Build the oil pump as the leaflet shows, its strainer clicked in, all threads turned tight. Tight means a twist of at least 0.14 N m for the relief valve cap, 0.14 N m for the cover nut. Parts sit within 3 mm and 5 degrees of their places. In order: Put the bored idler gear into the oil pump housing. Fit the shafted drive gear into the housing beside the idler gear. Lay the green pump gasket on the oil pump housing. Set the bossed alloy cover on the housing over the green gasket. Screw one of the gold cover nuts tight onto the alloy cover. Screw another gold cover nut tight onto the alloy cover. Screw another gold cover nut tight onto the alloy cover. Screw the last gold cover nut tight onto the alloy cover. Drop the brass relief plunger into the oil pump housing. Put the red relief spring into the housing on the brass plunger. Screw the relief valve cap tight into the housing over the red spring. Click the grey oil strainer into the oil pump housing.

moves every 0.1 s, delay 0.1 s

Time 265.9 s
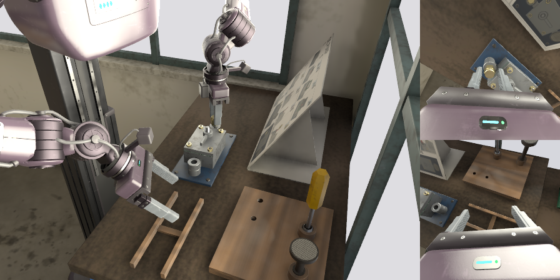C537 R482634377568573506509500400098e387548322 L504643466500600500533500406035e520553536

L499500500500455500500
L499500501500455500500
L499500501500456500500
L499500500500456500500
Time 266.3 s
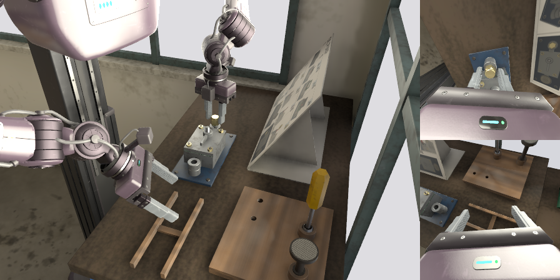C537 R482634377568573506509500400098e387548322 L504643466500600500586500449035e519554537

L499500500500455500500
L499500501500455500500
L499500501500455500500
L499500501500455500500
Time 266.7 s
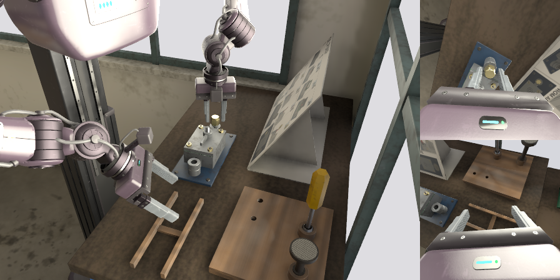C537 R482634377568573506509500400098e387548322 L504643466500600500597500524035e518556537

L499500500500456500500
L500500500500459500494
L499500501500474500500
hold
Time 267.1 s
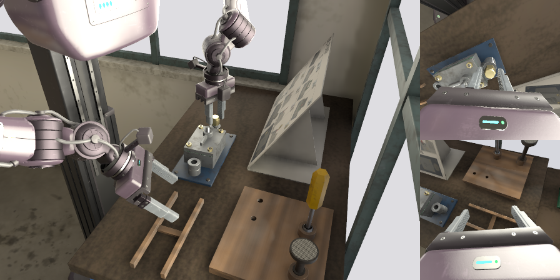C537 R482634377568573506509500400098e387548322 L504643466500600500571500571035e517557537

hold
hold
L500500500500500500494
hold
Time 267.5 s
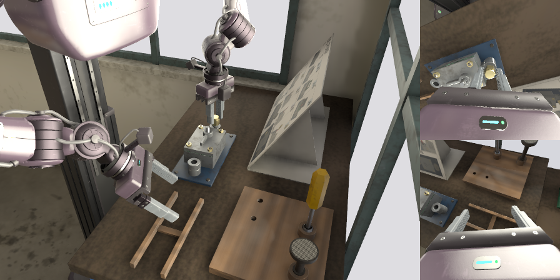C537 R482634377568573506509500400098e387548322 L504643466500600500569500573024e517557537

L500500500499500500494
hold
L500500500500500499494
hold
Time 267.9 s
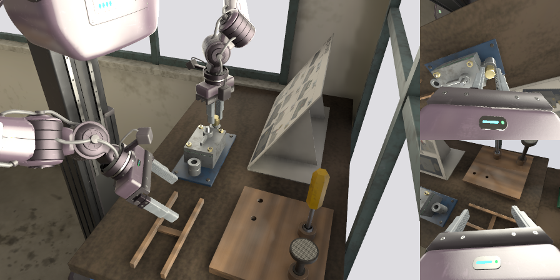C537 R482634377568573506509500400098e387548322 L504643466500600500569500573023e517556538

hold
L499500500500523500500
L499500500500547500500
L499500500500554500500
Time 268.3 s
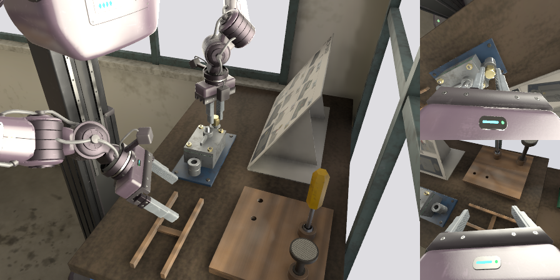C537 R482634377568573506509500400098e387548322 L504643466500600500584500554023e517556537

L499500500500554500500
L499500500500554500500
L498500500500554500500
L498500500500554500500
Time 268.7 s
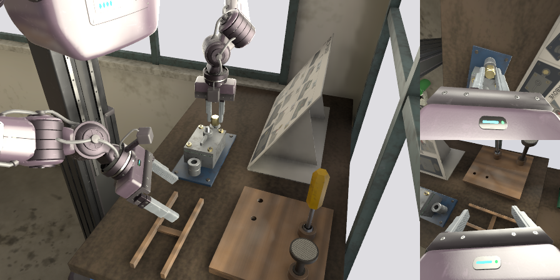C537 R482634377568573506509500400098e387548322 L504644466500600500596500473023e518556537

L498500500500555500500
L498500500500555500500
L497500500500554500500
L497500501500554500500
